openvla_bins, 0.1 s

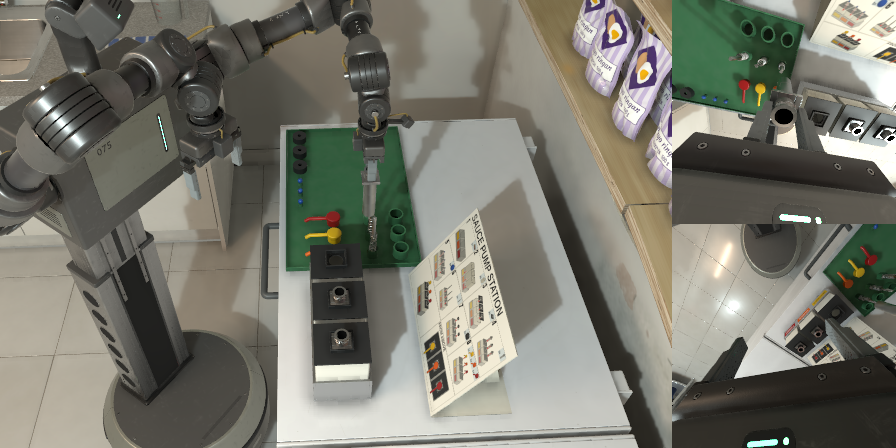R -237 -96 1295, 0 67 74, 58 -60 55, 110. L 85 -131 1594, 1 67 74, 6 74 -67, 33. Base. Camera 1434, 0 -67 -74

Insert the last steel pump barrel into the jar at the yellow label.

128 128 128 128 128 128 255 118 139 117 128 128 128 64 128 128 128
